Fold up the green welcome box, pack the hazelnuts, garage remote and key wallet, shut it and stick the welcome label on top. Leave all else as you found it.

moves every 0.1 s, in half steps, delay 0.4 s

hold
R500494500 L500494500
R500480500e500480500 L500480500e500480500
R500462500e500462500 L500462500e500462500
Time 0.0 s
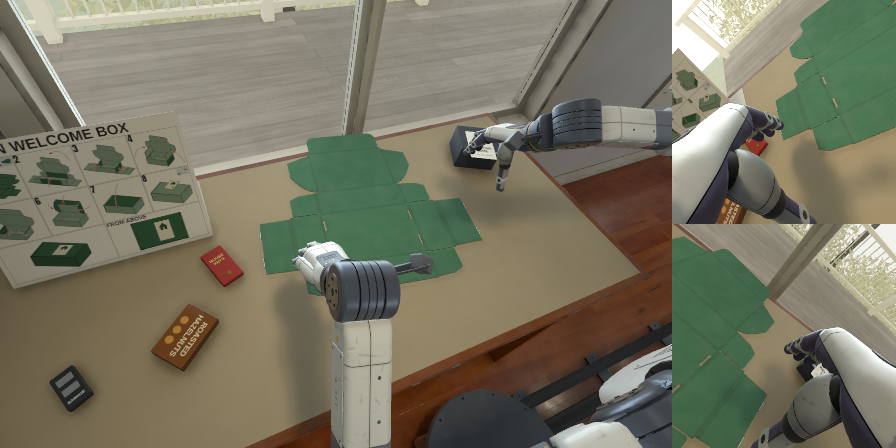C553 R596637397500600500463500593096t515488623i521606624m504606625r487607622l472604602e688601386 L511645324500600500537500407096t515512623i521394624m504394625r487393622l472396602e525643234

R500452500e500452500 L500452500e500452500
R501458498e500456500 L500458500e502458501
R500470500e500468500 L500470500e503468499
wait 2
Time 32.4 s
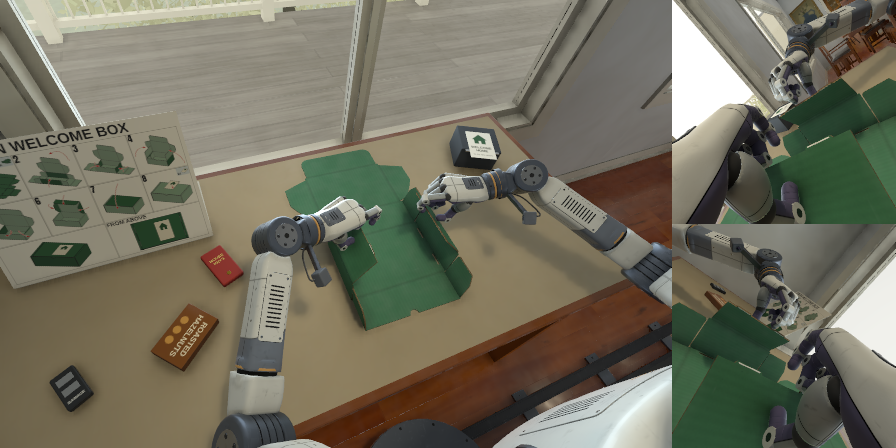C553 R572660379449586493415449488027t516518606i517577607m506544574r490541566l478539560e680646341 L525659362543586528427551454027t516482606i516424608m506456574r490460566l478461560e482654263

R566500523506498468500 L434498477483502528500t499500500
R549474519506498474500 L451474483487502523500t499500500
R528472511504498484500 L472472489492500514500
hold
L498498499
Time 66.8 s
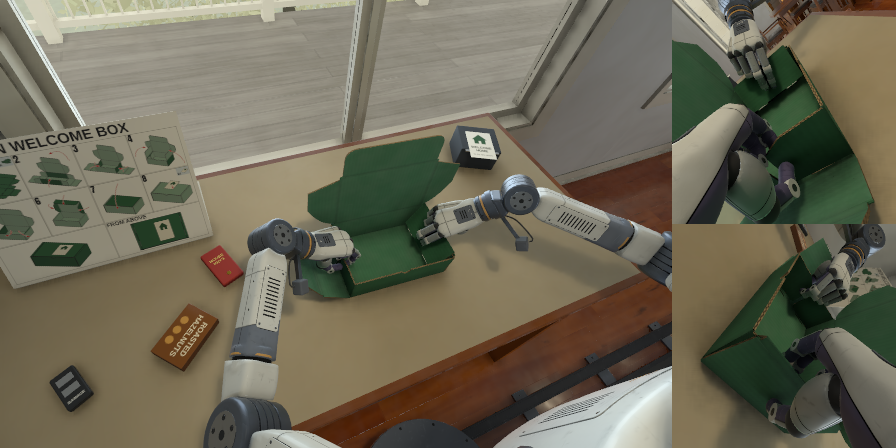C553 R576681379477593527408487464026t516529623i524571625m506568625r490541562l478540557e682641343 L521684357528595511410530467000t520463606i519449608m506455563r490457556l478458551e482653268

Rt501508499m500496499r500500499l501500499
R502502501501500498500t501509498i499493499
R500502500501502496500t501510498i499492499m500495499
R500502500502504490500t501511497i499491498m500494498
R498502499504506484500t501512497i499490498m499493498r500500499l500500499
R498504499505508481500t502514496i499490498m499493498
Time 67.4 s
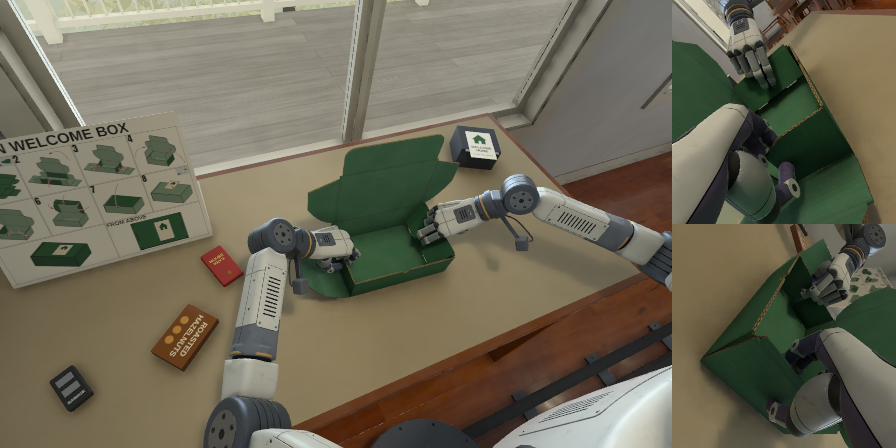C553 R576681379477593527408488464024t515529624i523570625m506567625r490541562l479540556e682641343 L521684358527596511410529467000t520463606i519449608m506455563r490457556l478458551e482652268

R499504497505508481500t502515496i499490498m499492498
R501504498505508481500t503516495i499490497r500501499l500500499
R501504498505508481500t503517494i499490497m500492497
R500504500504506484500t504518494i499489497m500491497r500501499
R500502500504504491500
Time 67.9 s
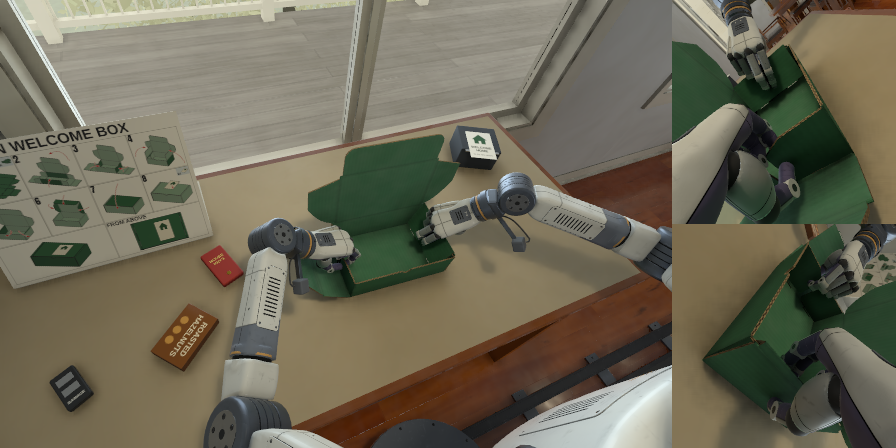C553 R577681378490594531405500468020t514531623i523566625m506565624r490541561l479540555e680640345 L521684358527596511410529467000t520463606i519449608m506455563r490457556l478458551e482652268

R502502501501500503500t504519493m500491496r500500499l500501499
R502502501499496515500t504521492i499489497m500490496
R504500501497492520500t504522492m499489496
R504500501496492522500t504522492i498488497
R502502501496492522500t505523491i498487496m499488495
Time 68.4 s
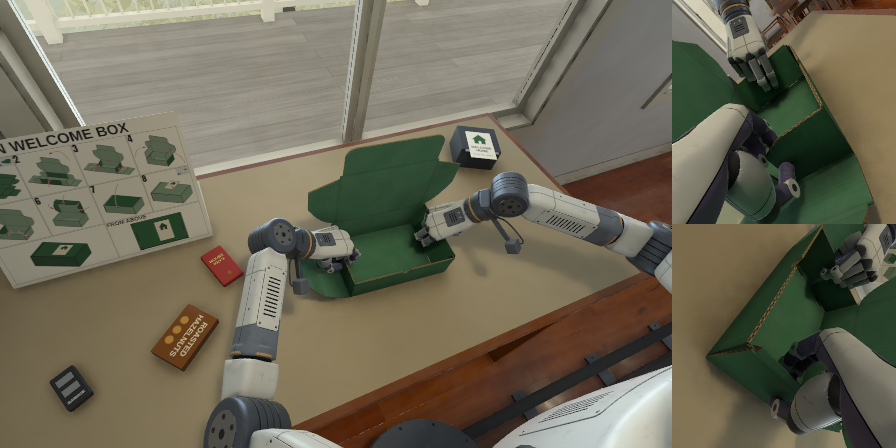C553 R577682378499594534404510472015t514533623i523564625m506563624r490542560l478540554e677639347 L521684358527596511410529467000t520463606i519449608m506455563r490457556l478458551e482652268

R502502501495492519500t505524490i498485495m500487494r499500499
R502502501489494513500
R500502500481496505500t505526489i497484495m499486494
R500502500473498498500
R499504502466500493500t505528487i497484494m499486493l501500499
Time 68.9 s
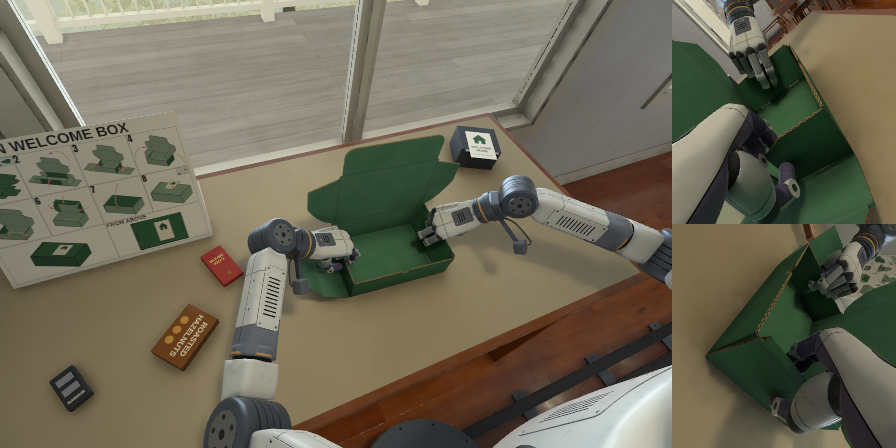C553 R577682378481593530406492466013t515535623i524564625m506562624r490542559l478541554e683640343 L521684358527596511410529467000t520463606i519449608m506455563r490457556l478458551e482652267

R499504502465500491500
R500506500468500490500t506531486m500486493r501500500
R501510498473500492500t507532485m499486493
R501514498479500494500t508534483i498486494
R503516499484500496500
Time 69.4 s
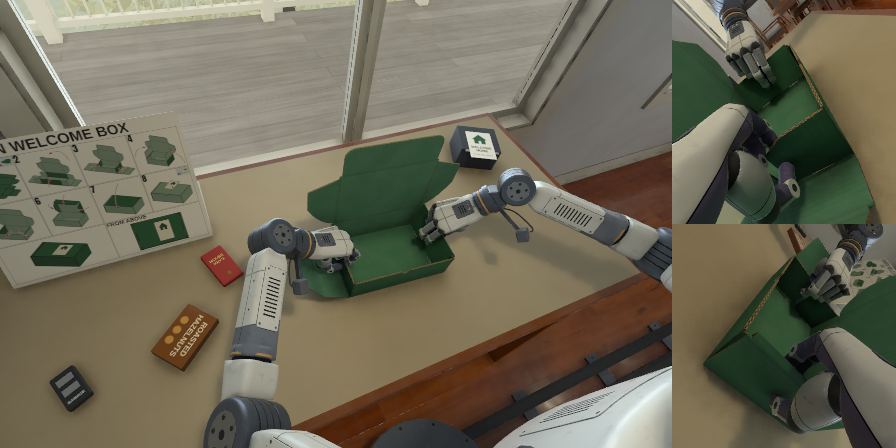C553 R577681378482598511407486467012t514534623i523561625m506560624r489542557l478541553e679640345 L521684358527596511410529467000t520463606i519449608m506455563r490457556l478458551e482652267

R503520499t509536481i498486494m499486492r499499501l500500499 L502502501
R503520499489500496500t509538480
R503522499
Rt510540478i499485494m500485492l500501500
Rt507538480i499483493r500500501
